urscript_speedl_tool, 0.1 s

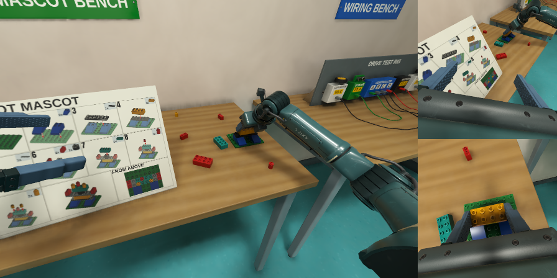R 152 357 600, -19 75 63, 96 1 29, 62. L -245 160 227, 46 42 78, 76 28 -59, 110. Base. Camera 416, 0 57 82, 100 0 0

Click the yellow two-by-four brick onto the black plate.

speedl(in_tool([-0.014, 0.000, 0.016, 0.00, 0.00, 0.00]), a=5) # right
rq_move(134) # right
speedl(in_tool([0.000, 0.000, 0.000, 0.00, 0.00, 0.00]), a=5) # left
rq_move(0) # left
set_base([0.000, 0.000, 0.00])
